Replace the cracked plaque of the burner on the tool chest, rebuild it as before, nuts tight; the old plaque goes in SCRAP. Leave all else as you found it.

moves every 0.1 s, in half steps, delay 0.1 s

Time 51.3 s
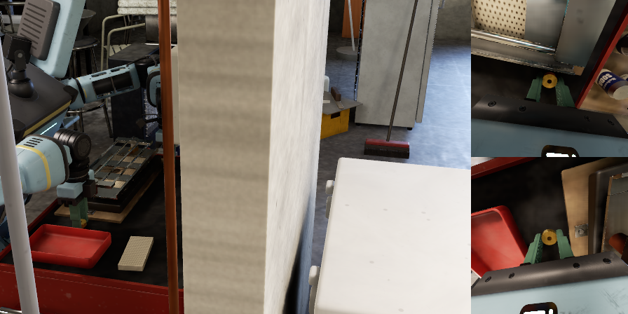C523 R404694589500600500522500598036e362644525 L452693677500600500523500597030e430639752

L500500500
hold
R500494500 L500494500
R500474500 L500470500
R500450500 L500442500
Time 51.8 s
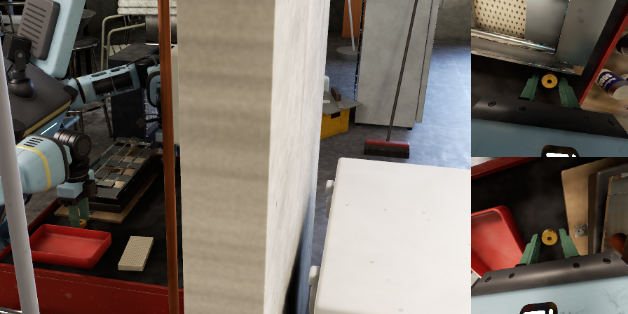C523 R404693589500600500522500598039e362643525 L452693677500600500523500597039e430639752

R500422500 L497416501
R501406506e504456512 L491402503e488452497
R504408524e520448525 L463410509
R507422548e538450537 L434430517
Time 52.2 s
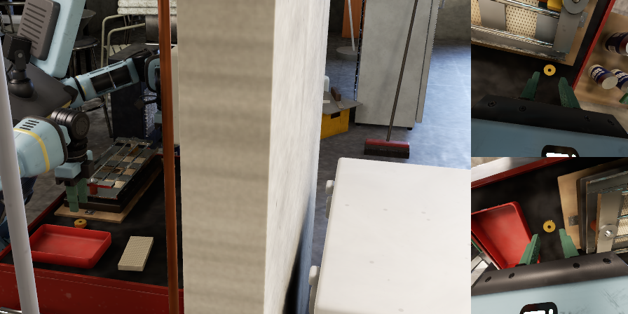C523 R404678590501600500522500598039e362637527 L451676678500600500522500597039e428631751

R514454574e558460550 L411462523
R519484589e566468557 L403488525
R518510576e556482550 L415510521500500500500
R513524554 L434522514
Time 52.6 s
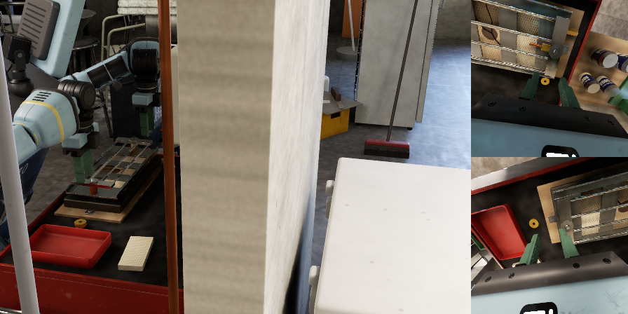C523 R407667604500600499522500598039e374628537 L433666682500600500522500597039e423626758

R507530526 L463528505
R503526507 L490528501
R501516498 L500518500
hold
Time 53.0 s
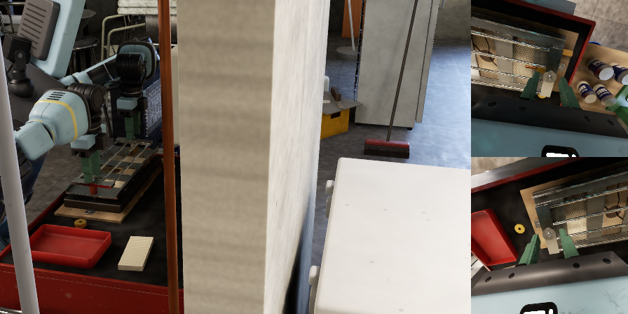C523 R409672612500600499522501598039e380628542 L424672684500600500523500597039e422627761

hold
L500500500
R500504500502500501500 L500504500
R500506500502500501484 L500506500502498501484
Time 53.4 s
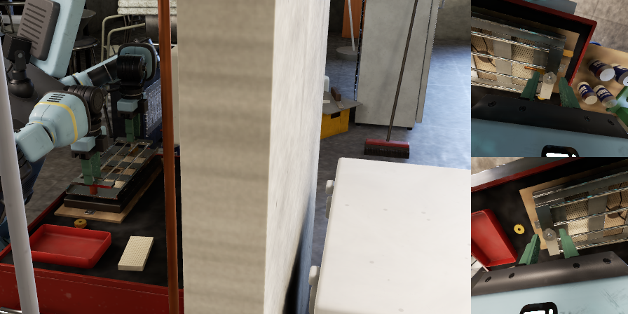C523 R409673611500600500522500598039e380629541 L424672684500600500522500597039e422628761

R497504501502500501500
L500502500
R500500500
R500498500 L500498500
R500484500500500500496 L500484500500500500496
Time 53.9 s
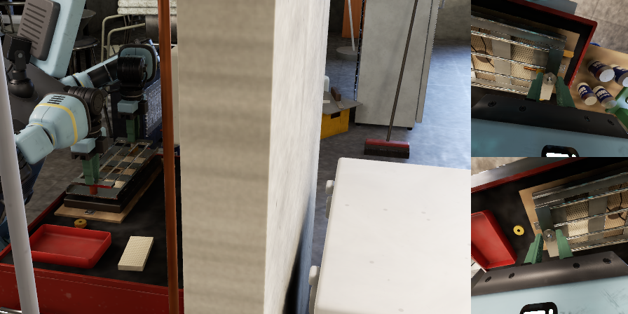C523 R409673611500600501522499598026e379629541 L424673684500600500522500598026e422628761

R502468494 L504468498
R506466466 L525466480
R510474433e457502463 L551474462
R515490407e447514454 L569486445
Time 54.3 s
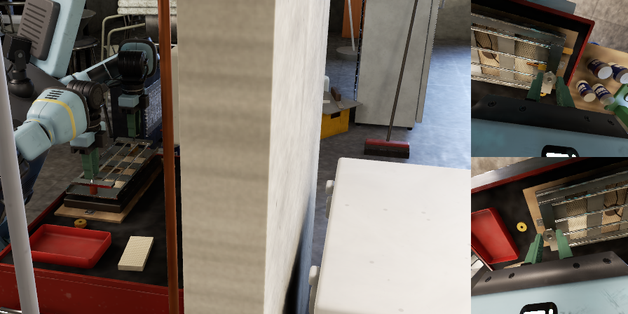C523 R409668609500600501522499598026e377628540 L427668683500600500521500598026e423626759

R515510403e448530452 L577498440
R512548427e461542461 L577514443
R507578459e477544473 L570528450
R504590483e489540484 L547558468
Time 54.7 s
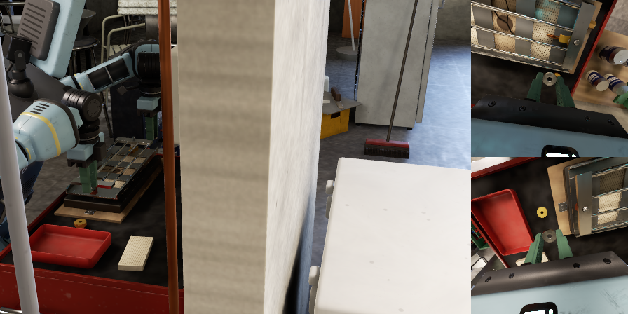C523 R412674589500600501522499597026e366637529 L444668669499600501521499598026e429627742

R502584497 L523580484
R499570502 L506586494
R499552502 L500580500e507532507
R499536502 L500564500
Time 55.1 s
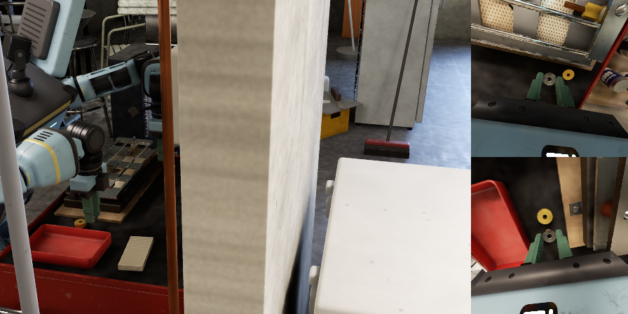C523 R412691588500600501522500598026e365644527 L449685666500600501522499598026e432634741

R500524500 L500546500
R500512500 L500532500
L499522502
L500512500
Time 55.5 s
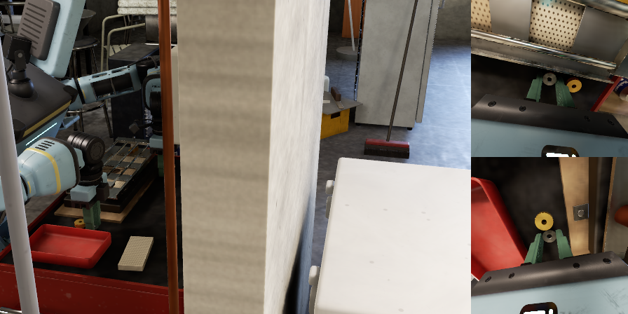C523 R412695588500600501522499598026e365645527 L449694666500600501522499598026e433638741

hold
hold
R500500500500500500500 L500500500
hold
hold
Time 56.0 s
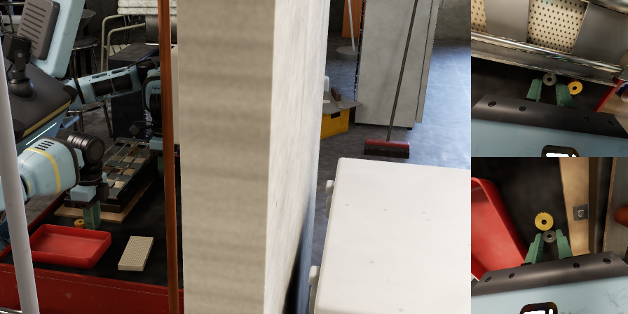C523 R412695588500600501522499598026e365645527 L449694666500600501522499598026e433638741

hold
R500500500500500500512 L500500500500500500512
hold
hold
hold
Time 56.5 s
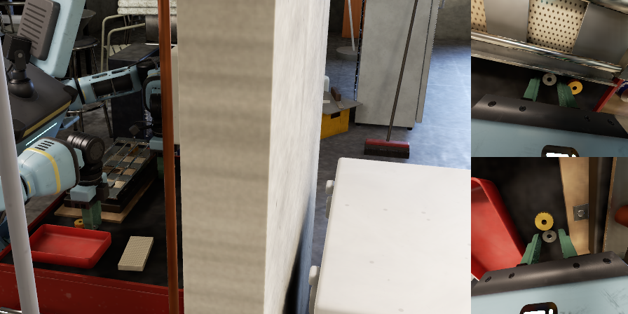C523 R412695588500600501522499598038e365645527 L449694666500600501522499598038e433638742

R500492500 L500492500
R500468500 L500472500
R500440500 L500446500
R500414500 L500422500
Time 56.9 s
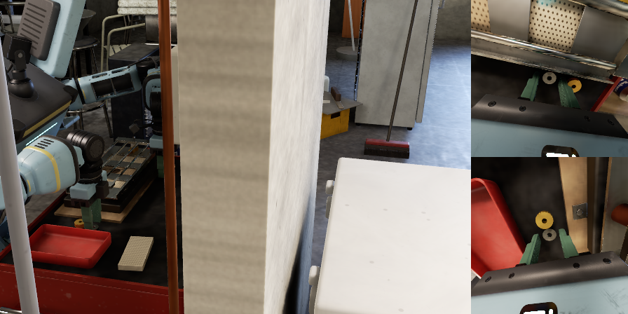C523 R412692588500600501522499598038e365644527 L449692666500600501522500598038e433637742

R497402508e507452514 L495410504e487456499
R495408530e520446525 L481410514e482454510
R491426558499500502497 L463424528e480462527
R486458584 L443452544e477476547
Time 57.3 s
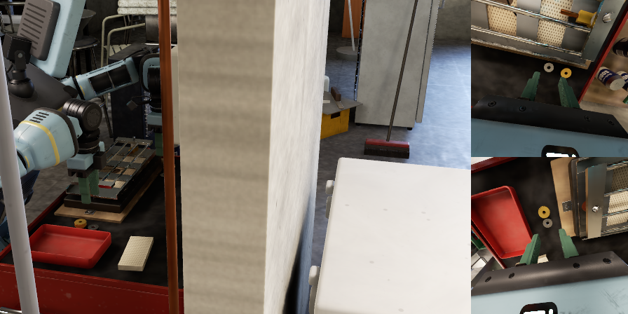C523 R412672591500600501522499598038e367634530 L447673667500600501522500598038e430628742

R485490593 L428476556500500500497e474488562
R488514578 L420492560e473496564
R492524552 L427502553e475500557
R496532524 L446518539
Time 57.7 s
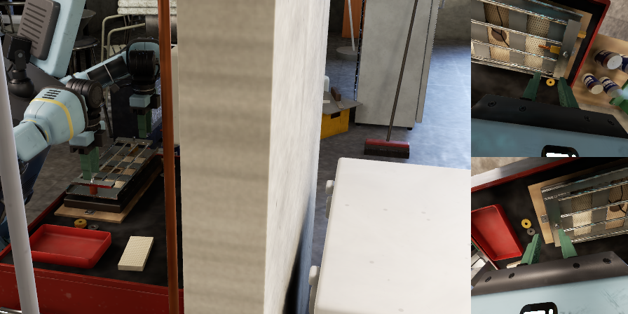C523 R409668609500600500522500597035e377627540 L433666678501600500522500598035e424625754

R500526504 L468528524
R501514498 L484530511
L495524504
L500512500
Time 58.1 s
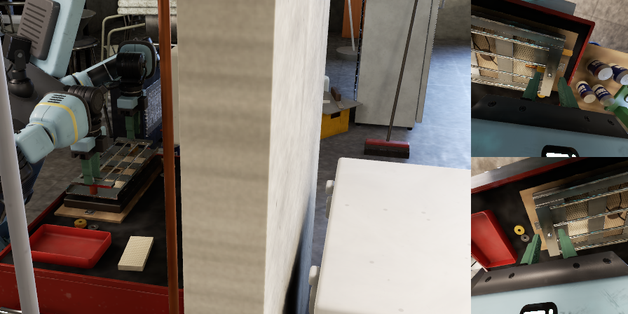C523 R409673612500600500522500597035e380629541 L424672684500600500522500598035e422628761

hold
hold
R500510500 L500510500
R500518500500500500475 L501518498500500500475
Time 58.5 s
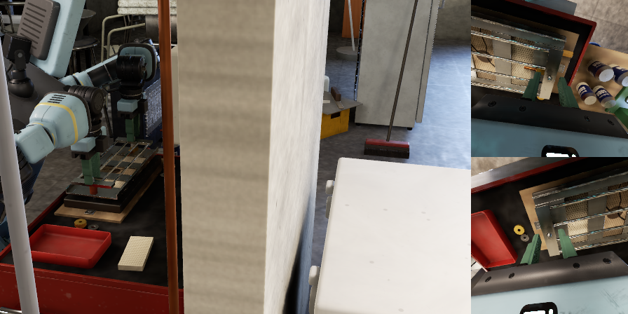C523 R409673612500600500522500597035e380629541 L424672684500600500522500598035e422628761

R500514500 L501514498
L500506500
hold
R500500500 L498500499
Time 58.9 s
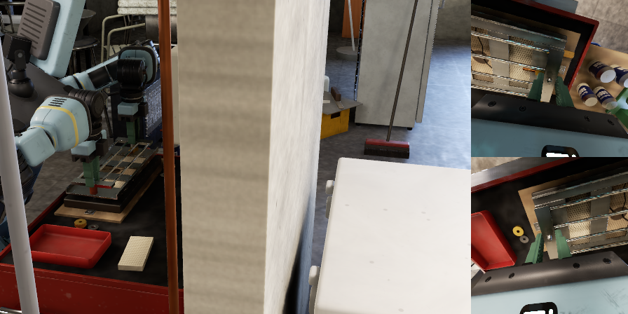C523 R409675611500600500522500597024e380630541 L424675684500600500521500598024e423629761

R500490500 L498490499
R500478500 L500478500
R500470500 L500470500
R504468498 L504468498
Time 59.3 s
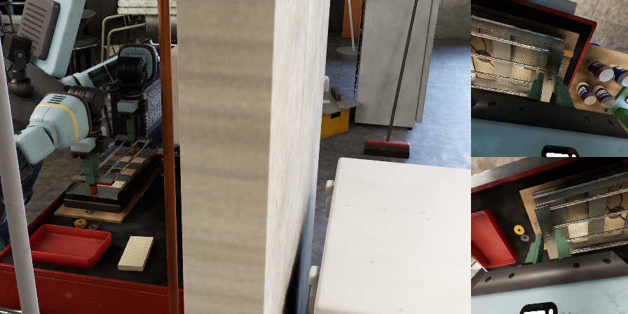C523 R409672611500600500522500598024e380630541 L424672684500600501521500598024e423628761

R524468489 L525468487
R549474477 L547474476e509486472
R571486465 L569486464e516492460
R584498459 L585498457e523502450
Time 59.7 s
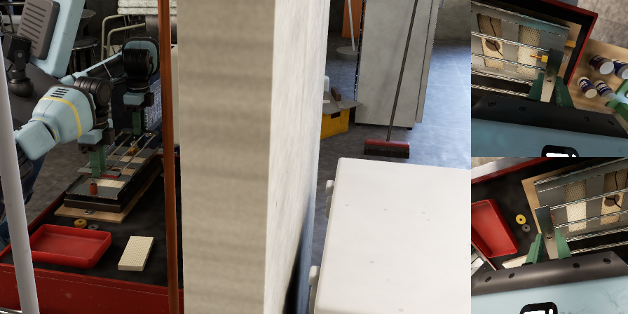C523 R416666608499600500522500598024e380628542 L431666681500600501521499598024e423625757

R588512459501500498500e513514506 L589512455e525510447
R588522459e516516508 L586524456498500499500e525516447
R584534462e518522509 L583536456e525522447
R581544464e521526511 L580546457e522524448
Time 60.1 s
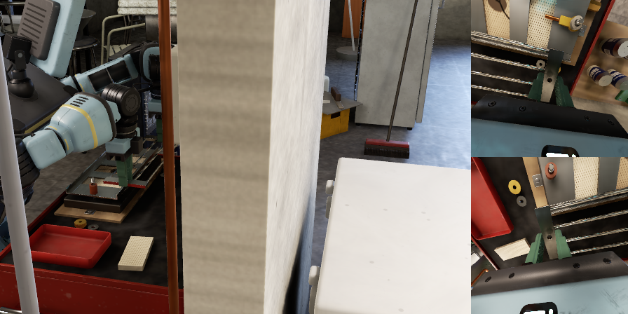C523 R434669598499600500521500598024e383631544 L450669671499600501521499598024e428627746

R579552466e523530512 L577554459e520528446
R576556468e524530515 L573558461e519530445
R565564473e522532514 L562566466498500499500e517536452
R551566480e518532512 L549568472e514536459
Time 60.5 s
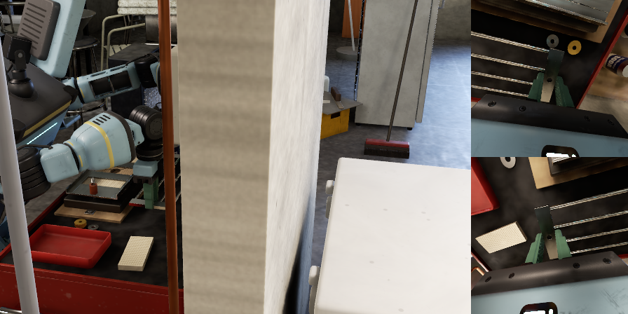C523 R451681590499600500521500598024e388637547 L467681663499600501521499598024e433633734

R527556491 L528558482
R509544501 L507544493
R501530506 L498530496
R500522504503502499500 L497522498
